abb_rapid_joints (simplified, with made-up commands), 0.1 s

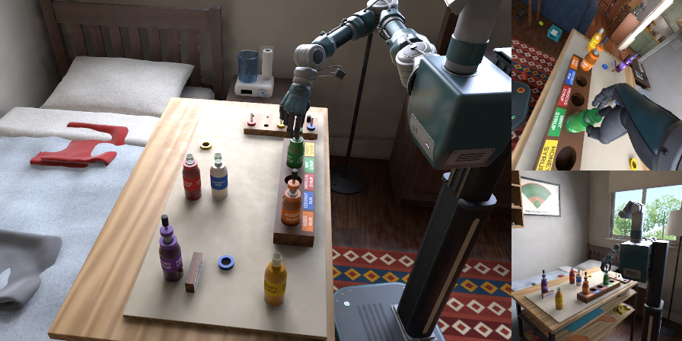R joints 64 98 -75 131 105 -47 -34, 352 -249 185, 0 0 -100, 51 86 0, 39, tips 14 20 124, 24 74 125, 7 74 125, -10 40 64, -21 39 58. Torso joints 719. Base. Camera 630 845 934, -11 -77 -63, -99 13 2
MoveAbsJ [64.2,97.6,-75.1,131.4,104.8,-47.1,-33.7], v10, fine, tool0;
g_MoveTo 39.3;
Set_thumb [14.4,19.7,124.0];
Set_index [23.8,74.2,125.1];
Set_middle [6.7,73.8,125.1];
Set_ring [-10.1,39.9,63.8];
Set_little [-21.5,38.6,58.3];
Set_torso [719.0];
Set_base [0.0,0.0,0.0];

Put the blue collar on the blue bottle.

MoveAbsJ [67.7,98.5,-69.5,132.0,109.4,-53.8,-31.7], v300, fine, tool0;
g_MoveTo 39.9;
Set_thumb [14.6,20.0,124.0];
Set_index [23.8,74.6,125.1];
Set_middle [6.7,73.5,125.0];
Set_ring [-10.1,39.9,65.1];
Set_little [-21.0,38.8,58.8];
Set_base [0.2,0.0,0.0];
